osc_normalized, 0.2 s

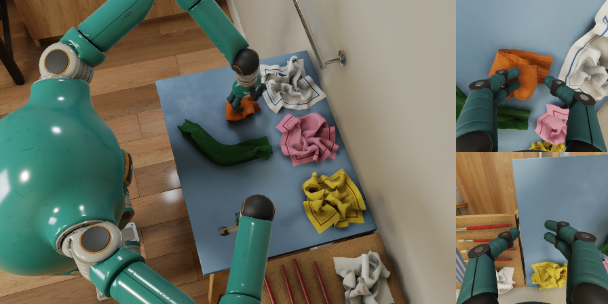R 429 -237 880, -1 0 -100, -1 100 0, 40, tips 0 -29 145, 12 28 147, -12 28 147. L 560 192 806, 11 3 -99, 97 21 12, 38, tips 0 29 146, 12 -27 147, -12 -27 147. Base. Camera 228 -532 2180, 15 38 -91, 96 -26 5

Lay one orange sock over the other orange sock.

[0.000, 0.000, 0.000, 0.000, 0.000, 0.000, 0.36, 0.000, 0.000, 0.000, 0.000, 0.000, 0.000, 0.000, 0.000, 0.000, 0.001, 0.000, -0.016, 0.032, -0.128, 0.001, 0.39, 0.000, 0.000, 0.000, 0.000, 0.000, 0.000, 0.000, 0.000, 0.000, 0.000, 0.000, 0.000]
